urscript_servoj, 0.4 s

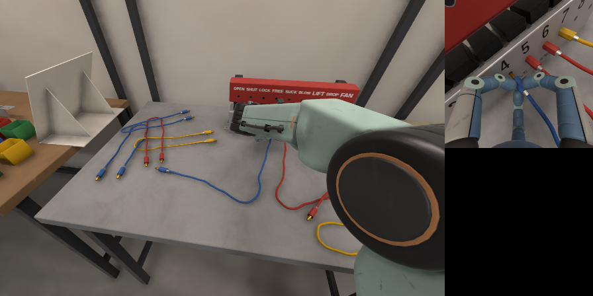R joints -25 22 84 -73 47 -125, 677 123 919, 72 -38 -58, -70 -39 -60, 13, tips 0 -13 131, 14 7 132, -13 6 132. Torso joints 66. Base. Camera 92 222 1318, 75 11 -66, 14 -99 0
servoj([-0.4370, 0.3822, 1.4651, -1.2657, 0.8251, -2.1825])
rq_move(231)
set_thumb([0.000, -0.013, 0.131])
set_index([0.014, 0.007, 0.132])
set_middle([-0.013, 0.006, 0.132])
set_torso([0.066])
set_base([0.000, 0.000, 0.0000])

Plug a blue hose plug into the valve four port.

servoj([-0.4349, 0.3907, 1.4490, -1.2599, 0.8245, -2.1926])
rq_move(254)
set_thumb([0.000, -0.011, 0.130])
set_index([-0.001, 0.003, 0.121])
set_middle([0.002, 0.005, 0.122])
set_base([0.000, 0.000, 0.0001])
